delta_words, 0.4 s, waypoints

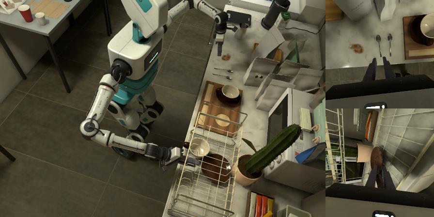R 239 1166 471, 88 48 -3, -48 88 2, 20. L 452 1090 1231, 20 98 -5, -25 0 -97, 24. Base. Camera 1238, 5 82 57, 100 -6 0

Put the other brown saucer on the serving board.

R right 26 down 24 near 3 cw 1 tipright 1 L right 0 close 1 B500500500
